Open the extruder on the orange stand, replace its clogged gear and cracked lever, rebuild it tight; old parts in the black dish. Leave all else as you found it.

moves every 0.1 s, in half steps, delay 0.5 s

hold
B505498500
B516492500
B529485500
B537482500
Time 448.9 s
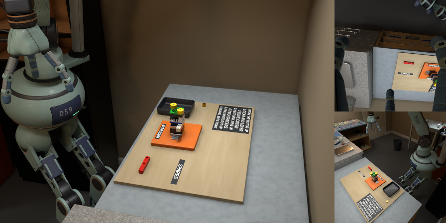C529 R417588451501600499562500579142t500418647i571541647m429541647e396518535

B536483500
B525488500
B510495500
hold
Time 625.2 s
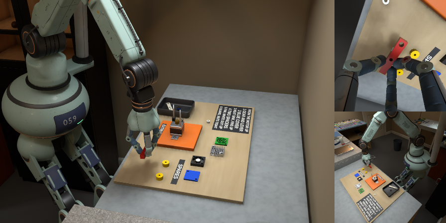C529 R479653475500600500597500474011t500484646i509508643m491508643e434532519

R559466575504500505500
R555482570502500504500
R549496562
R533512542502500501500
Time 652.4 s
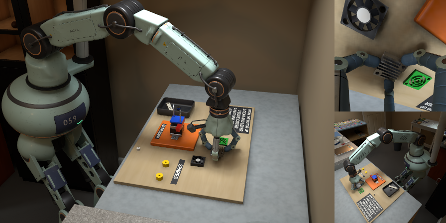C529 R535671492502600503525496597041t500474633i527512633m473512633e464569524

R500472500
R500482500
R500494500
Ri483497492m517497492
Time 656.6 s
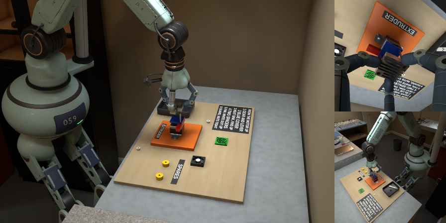C529 R503642517504600505527494596040t500475633i527513633m474513633e439524539

R500512500
R502512501
R502512501
R500510500
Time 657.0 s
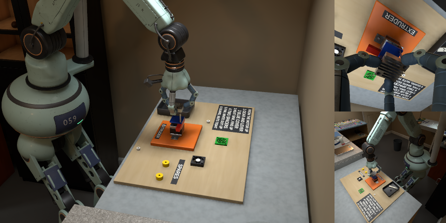C529 R503644517504600505527494596040t500475634i527513633m474513633e439525538

R499510502t500501499
R499512502m519498490
R500512500
R502512501
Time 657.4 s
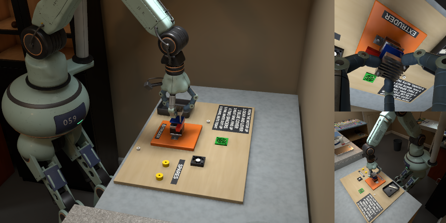C529 R503646517503600505527494596040t500475634i527513633m473513633e441526538

R502512501
R499510502
R499510502
R500510500
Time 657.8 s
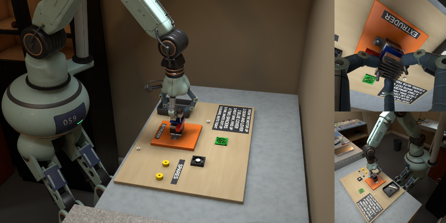C529 R503649517504600505527494596040t500474633i527513633m473513633e442527537

R502510501
R502508501
R499506502t500501500
Rt500500501
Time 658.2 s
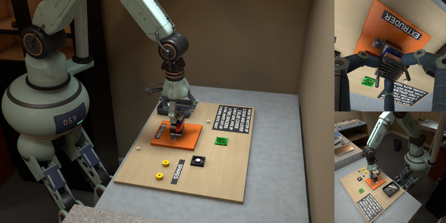C529 R503651517504600505527494596040t500475633i527513633m473513633e443528537

Rm520499491
Ri480500491
Rt500501499
hold
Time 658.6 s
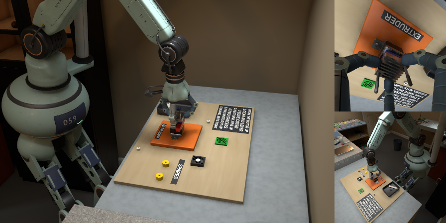C529 R503653517503600505527494596040t500475633i527513633m473513633e444529536

Ri489498496m511497496
Rt500500501i499500500m501500500
R502500501t500498501i502501500m498501500
Rt500495500i504503501m497503501
R500492500t500493502i505504504m495504504
R500478500t500493502i504504504m496504504
R500462500t500496501i500502501m500502501
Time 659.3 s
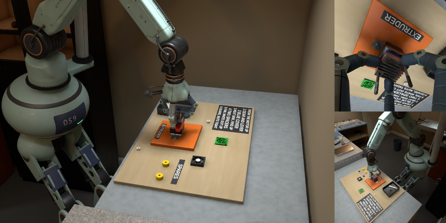C529 R503653517504600505527494596041t500474634i527513633m473513633e444529536

R500448500
R500444500500498500500
R502448501m501500499
R510460506500492500500
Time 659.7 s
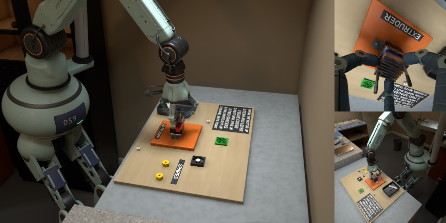C529 R503653517503600505527494596049t500469635i530515635m470515635e443529537

R526472519497482501500
R542488531497474501500
R553506540497468501500
R553522543496466500500
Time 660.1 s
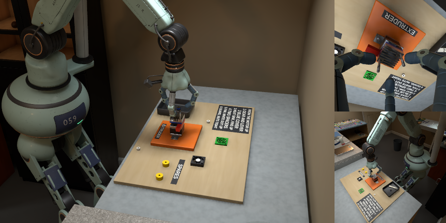C529 R503642517504600505526494596054t500466636i531517636m469517636e439524539

R552530542497466498500
R551536539498466499500
R548542537497466501500
R544550535497466501500
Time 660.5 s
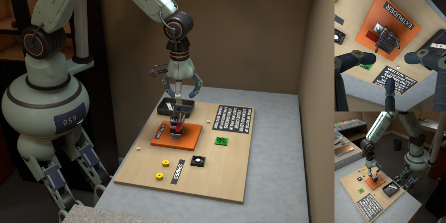C529 R508636521503600504514495599053t500465636i530517636m470517635e439524541

R542558534498466499500
R537564531498468499500
R530568524498472499500
R521560516498478499500
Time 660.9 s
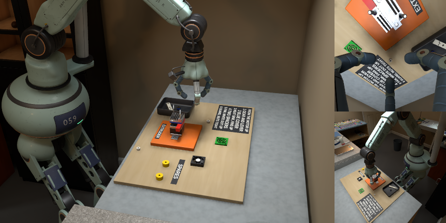C529 R520642530502600502488498599053t500465636i530517636m470517635e448531544

R509548508498486499500
R503530502498492499500
R500512500
R500502500
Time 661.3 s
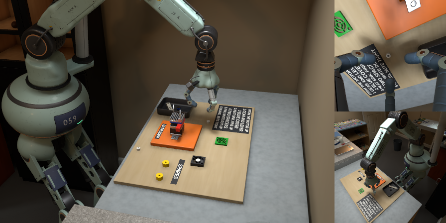C529 R529655537501600501463500593053t500465636i530517636m470517635e459541547

hold
hold
R500504500t500511497i490495497m509495497
R500508500t500512497i489495497m510494497
